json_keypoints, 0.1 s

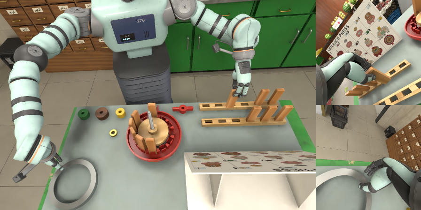R 611 -345 60, 24 17 -96, -78 -55 -29, 31, tips 13 17 105, 20 61 105, 6 61 105. L 513 317 178, -1 1 -100, -100 4 1, 8, tips 13 -29 105, 20 -50 106, 5 -49 106. Base. Camera 892 25 686, -60 2 -80, 15 98 -8
{"right": {"points": [582.8, -365.1, 175.0, 631.2, -331.2, 67.5, 591.2, -359.2, 52.7], "thumb": [12.7, 17.3, 104.6], "index": [20.2, 61.0, 105.3], "middle": [5.6, 61.0, 105.1]}, "left": {"points": [514.2, 316.8, 297.7, 499.5, 318.1, 177.8, 527.5, 316.9, 177.6], "thumb": [12.9, -28.8, 104.5], "index": [20.4, -49.5, 105.9], "middle": [5.2, -49.4, 105.9]}, "base": [0.0, 0.0, 0.000]}

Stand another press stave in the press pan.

{"right": {"points": [583.0, -365.6, 174.8, 631.2, -331.5, 67.4, 591.4, -359.4, 52.6], "thumb": [12.5, 16.9, 104.5], "index": [20.2, 61.3, 105.3], "middle": [5.6, 60.9, 105.1]}, "left": {"points": [536.3, 257.3, 304.8, 525.9, 256.7, 184.8, 545.9, 257.4, 184.8], "thumb": [13.7, -36.1, 102.6], "index": [19.4, -46.5, 105.1], "middle": [5.0, -45.9, 104.5]}, "base": [0.1, -0.1, 0.000]}
